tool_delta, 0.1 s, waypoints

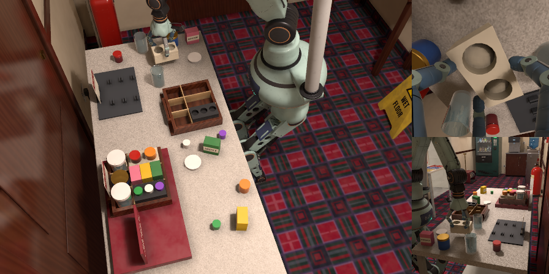R -190 1171 1257, -1 100 1, -65 0 -76, 72, tips 0 -42 146, 42 25 147, -36 18 146. Base. Camera 1260, 0 83 55, 100 0 0

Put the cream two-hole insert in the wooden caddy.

R500500498499501498487t500499500i493495499m500506500 B499500500
